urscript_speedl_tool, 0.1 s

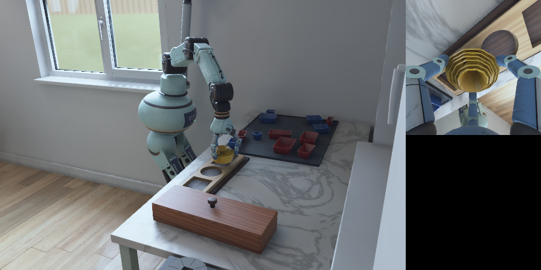R 57 610 1376, -1 100 -1, -99 -1 10, 92, tips 0 -55 147, 45 26 147, -47 26 147. Base. Camera 700, -1 36 93, 100 4 0

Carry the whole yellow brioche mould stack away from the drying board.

speedl(in_tool([0.152, 0.099, 0.032, 0.00, -0.04, 0.40]), a=5)
rq_move(117)
set_thumb([0.000, 0.000, 0.000])
set_index([0.000, 0.000, 0.000])
set_middle([0.000, 0.000, 0.000])
set_base([0.000, 0.000, 0.00])
